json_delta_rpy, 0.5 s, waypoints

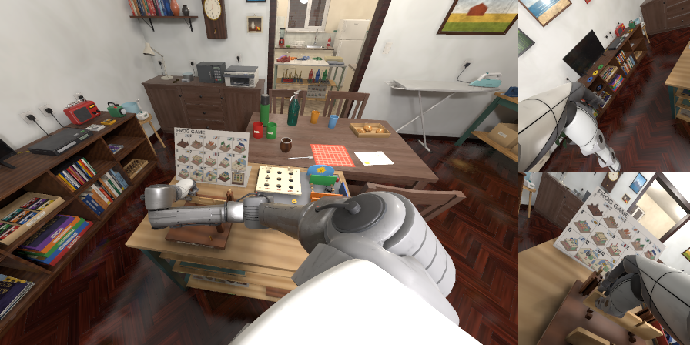R 714 -168 98, 12 -18 -98, 58 -79 21, 1, tips 17 40 134, 26 56 135, 6 58 135, -11 39 68. L 353 420 492, -1 0 -100, -97 -26 1, 104, tips 9 10 133, 25 -112 135, 6 -113 135, -11 -113 131. Base. Head -42 42. Camera 116 -53 719, 55 -50 -67, -67 -74 0

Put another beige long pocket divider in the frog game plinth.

{"right": {"position": {"x": -1.4, "y": -1.3, "z": -6.0}, "rotation": {"roll": 0.6, "pitch": 1.5, "yaw": 0.5}, "grip": 0.00, "thumb": {"thumb_x": 1.8, "thumb_y": 19.6, "thumb_z": -7.7}, "index": {"index_x": -2.8, "index_y": -9.9, "index_z": -4.0}, "middle": {"middle_x": -0.5, "middle_y": -7.5, "middle_z": -3.6}, "ring": {"ring_x": 0.0, "ring_y": 0.0, "ring_z": 0.1}}, "left": {"position": {"x": -0.1, "y": 0.0, "z": 0.0}}}
